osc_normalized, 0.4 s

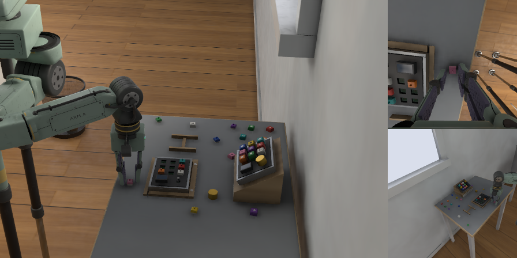R 487 -231 827, 0 1 -100, -100 -1 0, 26. Base. Camera 603 -1417 1694, 4 85 -52, 100 -3 2

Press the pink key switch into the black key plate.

[0.000, 0.000, 0.000, 0.000, 0.000, 0.000, 0.85, 0.000, 0.000, 0.000]
